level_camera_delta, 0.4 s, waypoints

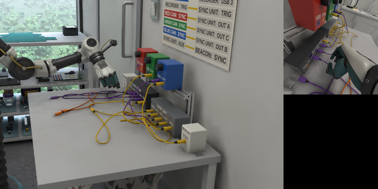R -94 437 1399, 40 91 9, 35 -5 -94, 5, tips 18 33 107, 18 62 108, 6 43 74, -10 40 66, -21 40 59. Base. Camera 494, 1 31 95, 100 -3 0

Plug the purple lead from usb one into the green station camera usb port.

R508497535499502510502t500499500i500501500m500500500l500500499
